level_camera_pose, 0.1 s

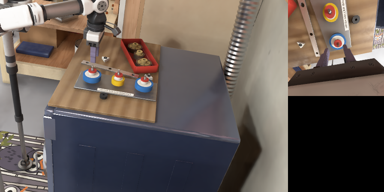R -107 637 1097, 1 100 0, -10 0 -100, 45. Base. Camera 773, 9 59 80, 99 -15 0
R473659524501600500490500400045 B500500500

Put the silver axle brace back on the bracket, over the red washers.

R479664534501600500486500401038
